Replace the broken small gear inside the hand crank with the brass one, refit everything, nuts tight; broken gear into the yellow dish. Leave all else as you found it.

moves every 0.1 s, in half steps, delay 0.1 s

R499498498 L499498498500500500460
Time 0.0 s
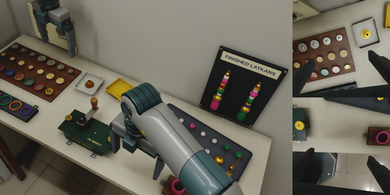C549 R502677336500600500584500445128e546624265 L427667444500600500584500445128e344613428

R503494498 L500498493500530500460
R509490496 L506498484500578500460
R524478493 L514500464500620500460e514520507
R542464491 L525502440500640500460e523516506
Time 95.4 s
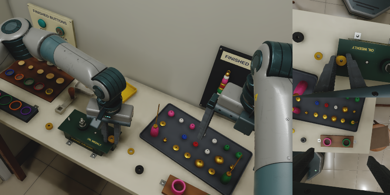C549 R555637325500600500584500445128e538605249 L482695364500600500400500506024e410631409

L497496499500356500500e499472491
L497496499500356500500
L497496499500354500500
L497496499500354500500e499468488
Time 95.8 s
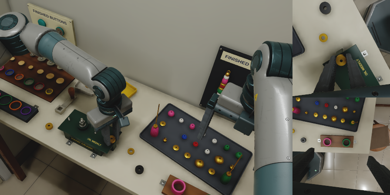C549 R555637325500600500584500445128e538605249 L482695364500600500430500428024e409626408

L497496499500354500500
L497496499500354500500e500462486
L497496499500356500500
L497496499500356500500e499460481
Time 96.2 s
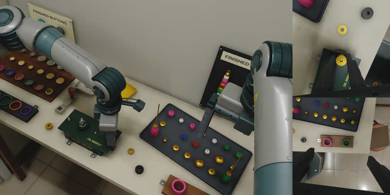C549 R555637325500600500584500445128e538605249 L482695364500600500510500401024e408620407

L497496499500356500500
L497496499500354500500e500458478
L497496499500354500500
L497496499500354500500e499456474
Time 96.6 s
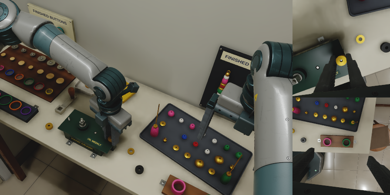C549 R555637325500600500584500445128e538605249 L482695364500600500576500435024e408613404

L497496499500354500500
L497496499499356498500e499452467
L497496499500364500500
L497496499500404500500
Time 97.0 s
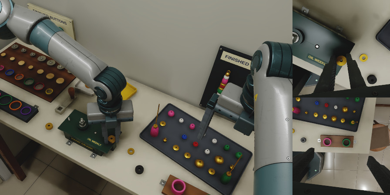C549 R555637325500600500584500445128e538605249 L482695365500600500599500516024e407605399

L497496499500450500500
L497496499500484500500
hold
hold
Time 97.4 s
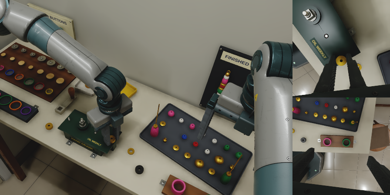C549 R555637325500600500584500445128e538605249 L482695364500600500577500564024e407600396

L497496499500548500510
L497496499500596500509e504536524
L497498499500634500500
L497500499500644500500e506550530
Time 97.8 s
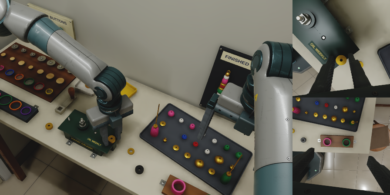C549 R555637325500600500584500445128e538605249 L482695364500600500589500545033e407603398

L497500499500646500500
L497498499500646500500
L497498499502644499500e505546521
L497500499502644499500
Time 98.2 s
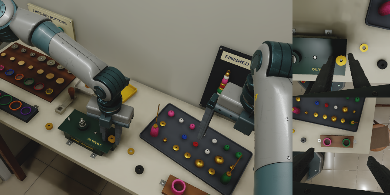C549 R555637325500600500584500445128e538605249 L482695364500600500592500461033e408611403

L497500499500644500500
L497498499500644500500e507544514
L497498499500646500500
L497498499502646499500e507536510
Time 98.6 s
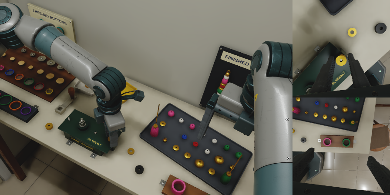C549 R555637325500600500584500445128e538605249 L482695364500600500540500409033e408619406

L496498498502646499500
L497498499502644499500e507534507
L497498499500644500500
L497500499500644500500e508532504
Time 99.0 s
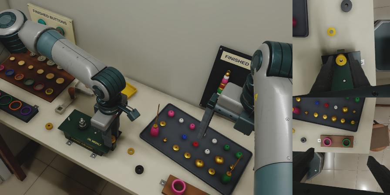C549 R555637325500600500584500445128e538605249 L482695364500600500447500415033e409625408

L497498499500646500500
L497498499502646499500
L497498499502646499500e507528503
L497500499500644500500
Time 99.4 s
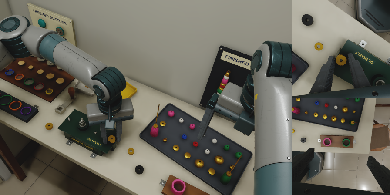C549 R555637325500600500584500445128e538605249 L482695365500600500401500486033e409630409

L497498499500644500500e506522501
L497498499500644500500
L497498499502646499500
L499498498502638499500e504518499
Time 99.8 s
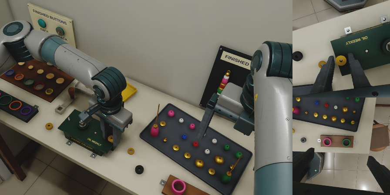C549 R555637325500600500584500445128e538605249 L482695365500600500418500558033e410634410

L496500498500598500500
hold
hold
hold
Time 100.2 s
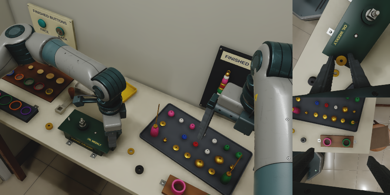C549 R555637325500600500584500445128e538605249 L482695364500600500480500598033e411637410

hold
L497498499500452500467
L497498499500404500500
L497496499500366500500e498480497
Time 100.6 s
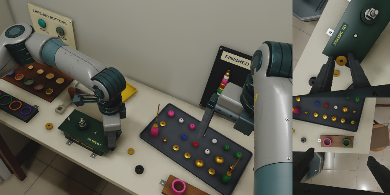C549 R555637325500600500584500445128e538605249 L482695364500600500475500597031e411636410

L497496499500358500500
L497496499500356500500
L497496499500354500500e498478497
L497496499500354500500
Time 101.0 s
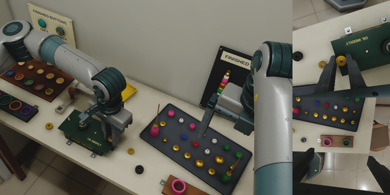C549 R555637325500600500584500445128e538605249 L482695364500600500413500549023e410633410

L497496499500354500500
L497496499500356500500e498474494
L497496499500356500500
L497496499500356500500e498464489
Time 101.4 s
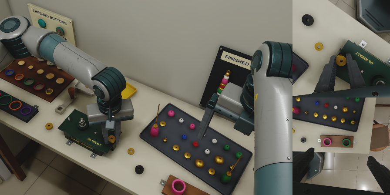C549 R555637325500600500584500445128e538605249 L482695364500600500407500464023e409629409

L497496499500354500500
L497496499500354500500
L497496499500354500500e499468488
L497496499500354500500
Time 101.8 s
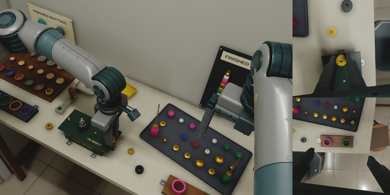C549 R555637325500600500584500445128e538605249 L482695364500600500467500406023e408623408

L497496499500356500500
L497496499500356500500e500464483
L496496498500356500500
L496496498500354500500e500458478
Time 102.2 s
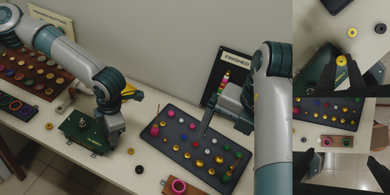C549 R555637325500600500584500445128e538605249 L482695365500600500541500409023e408617406

L496496498498354501500e500456476
L496496498498354501500
L496496498500354500500
L496496498500356500500e501456470
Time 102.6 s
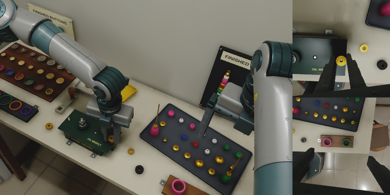C549 R555637325500600500584500445128e538605249 L482695365500600500599500483023e407609402

L496496498500364500500
L497496499500404500500
L499496498500450500500
L499496498500484500500
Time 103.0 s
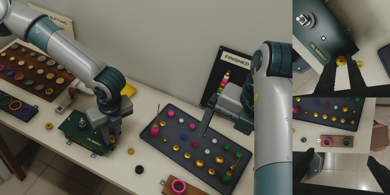C549 R555637325500600500584500445128e538605249 L482695365500600500585500553023e407601397

hold
hold
L499496498500548500510e503520512
L499496498500598500509
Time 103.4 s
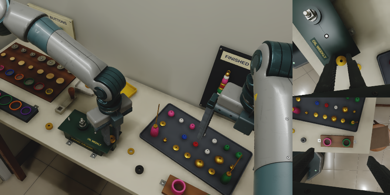C549 R555637325500600500584500445128e538605249 L482695365500600500577500564023e407601396

L497498499500634500500e502550532
L496500501500644500500
L496500501500644500500e504550527
L497498499500644500500
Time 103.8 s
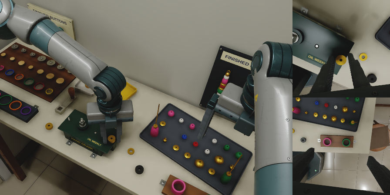C549 R555637325500600500584500445128e538605249 L482695364500600500600500504032e407607401

L497498499500644500500
L497498499500644500500e507544517
L497498499500644500500
L497498499500644500500
